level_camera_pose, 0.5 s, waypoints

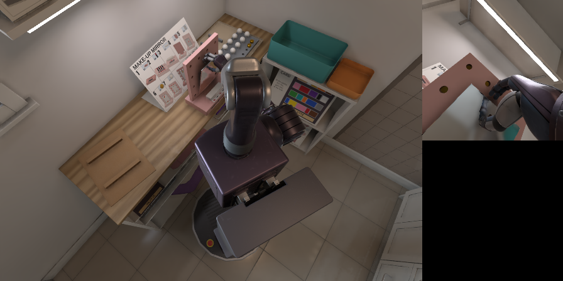R -44 775 779, -71 47 53, -38 -88 28, 43, tips 12 12 104, 20 67 105, 5 68 105, -9 34 55, -18 33 49. Base. Camera 1817, -3 90 43, 100 4 0
R489694445429547553462412528043t500500500i500500500m500500500r500500500l500500500 B500500500

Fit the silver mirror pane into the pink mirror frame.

R489696445423524559481403514057t500492500i500508500m500508500
